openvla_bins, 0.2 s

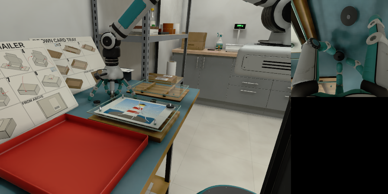R -152 -3 869, -2 94 34, -14 -34 93, 37, tips 0 -28 132, 102 -33 138, 15 21 132, -15 21 132, -102 -33 138. Base. Camera 315, 3 -94 -34

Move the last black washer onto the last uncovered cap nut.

128 124 127 128 128 128 65 128 129 128 133 126 124 128 128 128 128 128 128 122 126 123 128 128 128
